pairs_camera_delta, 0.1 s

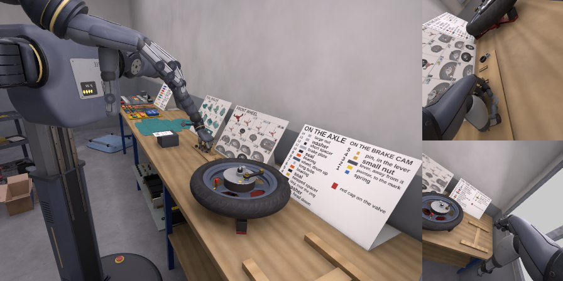R -110 -70 380, 23 89 39, 93 -32 18, 96, tips 15 -11 124, 21 103 125, 4 105 126, -13 105 122, -28 103 103. L -39 71 1345, 0 95 32, -64 -25 73, 11, tips 18 -28 107, 18 -64 108, 6 -44 68, -10 -40 60, -21 -39 54. Base. Camera 523, 2 -94 -34

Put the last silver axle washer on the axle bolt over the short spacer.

R: position x=+1 y=+0 z=+0 thumb thumb_x=+0 thumb_y=+0 thumb_z=+0 index index_x=+0 index_y=+2 index_z=+0 middle middle_x=+1 middle_y=+0 middle_z=+0 ring ring_x=+0 ring_y=+1 ring_z=+0 little little_x=+0 little_y=+0 little_z=+0 | L: position x=+0 y=-6 z=-4 rotation rx=-0.2 ry=+0.0 rz=+0.0 grip=-11 thumb thumb_x=+0 thumb_y=-3 thumb_z=-1 index index_x=+1 index_y=+4 index_z=-2 middle middle_x=+0 middle_y=+0 middle_z=-3 ring ring_x=+0 ring_y=+0 ring_z=-1 little little_x=+0 little_y=-1 little_z=-1 | base forward=+0 left=+0 turn_left=+0.0
